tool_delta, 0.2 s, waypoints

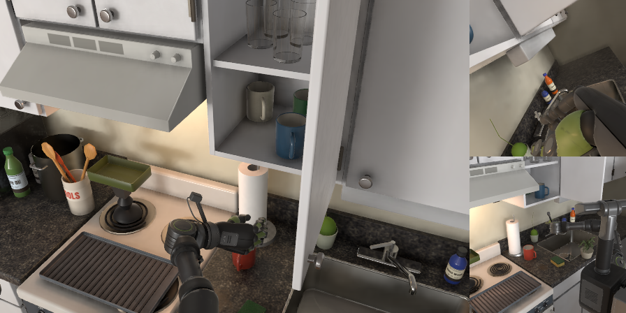R 40 752 843, 41 33 85, 89 6 -46, 27, tips 16 28 114, 24 69 114, 6 72 114, -12 73 111, -28 74 99. Camera 1069, -1 55 84, 100 1 0

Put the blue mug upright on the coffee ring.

R560518484501499499500t500500500i500505500m500500500r500500500l500500500
